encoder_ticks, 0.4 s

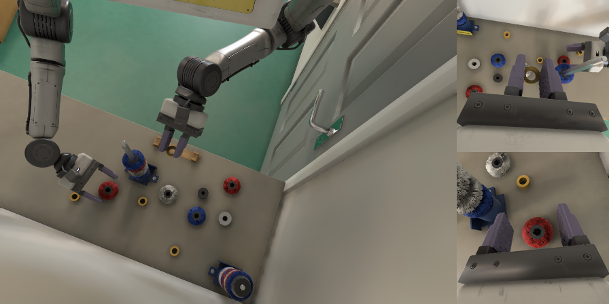R joints -17 19 -5 88 81 -58 85, 310 -204 55, 30 79 -54, 94 -35 0, 66. L joints -31 5 -48 129 135 51 29, 243 -16 255, 80 -25 -55, -30 -95 0, 24. Torso joints 562. Base. Camera 459 55 841, -36 9 -93, -9 99 13
1852,2262,1992,3050,2968,1382,3012,66,1693,2106,1506,3512,3586,2623,2380,24,562,0,0,2048

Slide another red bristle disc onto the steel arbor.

1851,2262,1992,3051,2967,1383,3012,66,1793,2057,1406,3509,3699,2714,2239,22,562,0,0,2048
